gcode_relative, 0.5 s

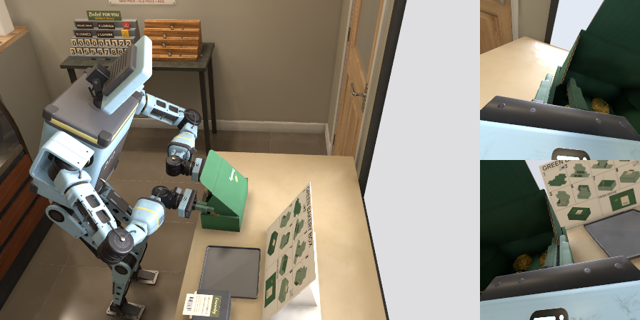R 542 -124 107, 99 0 -14, -1 -100 -6, 2. L 534 94 109, 98 10 -15, 11 -99 7, 31. Base. Camera 894 -1256 1259, -16 77 -61, 98 18 -2

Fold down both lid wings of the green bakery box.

T1 G91 G1 X0.0 Y0.0 Z0.0 A0.0 B0.0 C0.0 S0.4
T2 G91 G1 X-46.5 Y0.0 Z4.8 A0.9 B0.0 C-1.6 S30.6
